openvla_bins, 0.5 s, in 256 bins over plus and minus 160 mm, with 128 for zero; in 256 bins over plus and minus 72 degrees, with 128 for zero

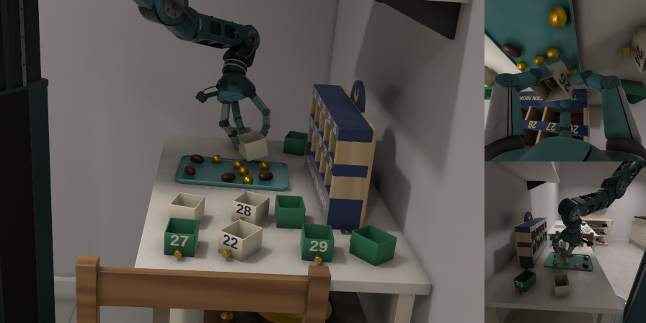R 12 -64 1614, 25 96 14, 69 -27 67, 47, tips 0 -39 152, 16 9 147, -33 19 152. Base. Camera 583, 7 -93 -35

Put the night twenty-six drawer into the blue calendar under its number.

156 124 119 113 68 106 56 128 128 128 128 128 128 128 128 128 128 128 128
